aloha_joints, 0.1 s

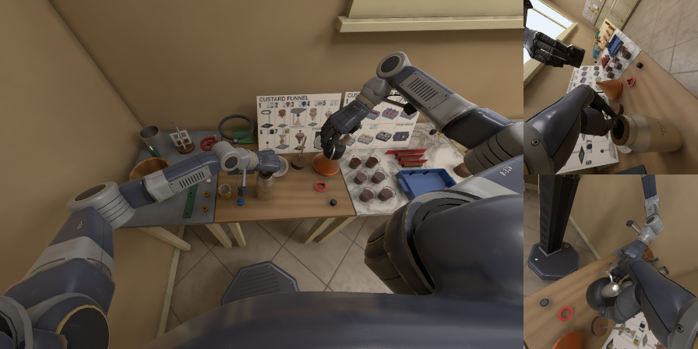R joints 65 88 -89 67 124 -98 -101, 449 -357 324, 0 0 -100, -26 97 0, 58, tips 14 11 124, 22 85 125, 4 84 126, -12 73 121, -28 76 109. L joints 15 61 -90 82 72 -37 -40, 468 -135 204, 32 -18 -93, 12 98 -15, 0, tips 15 -40 125, 16 -54 126, 6 -43 71, -10 -40 63, -21 -39 57. Torso joints 720. Base. Head -13 57. Camera 103 -18 768, 53 -12 -84, -22 -98 0
[0.268, 1.068, -1.572, 1.431, 1.258, -0.652, -0.705, 0.00, 0.015, -0.040, 0.125, 0.016, -0.054, 0.126, 0.006, -0.043, 0.071, -0.010, -0.040, 0.063, -0.021, -0.039, 0.057, 1.131, 1.540, -1.550, 1.162, 2.164, -1.714, -1.756, 0.60, 0.014, 0.011, 0.124, 0.022, 0.085, 0.125, 0.004, 0.084, 0.126, -0.012, 0.073, 0.121, -0.028, 0.076, 0.109, 0.720, 0.000, 0.000, 0.000, -0.221, 0.991]

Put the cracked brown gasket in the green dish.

[0.268, 1.068, -1.571, 1.430, 1.259, -0.652, -0.706, 0.00, 0.016, -0.045, 0.123, 0.017, -0.048, 0.124, 0.006, -0.043, 0.070, -0.010, -0.040, 0.062, -0.020, -0.040, 0.056, 1.131, 1.540, -1.549, 1.162, 2.164, -1.714, -1.756, 0.45, 0.019, 0.066, 0.104, 0.020, 0.049, 0.117, 0.004, 0.062, 0.121, -0.012, 0.069, 0.121, -0.028, 0.076, 0.109, 0.720, 0.000, 0.000, 0.000, -0.221, 0.988]
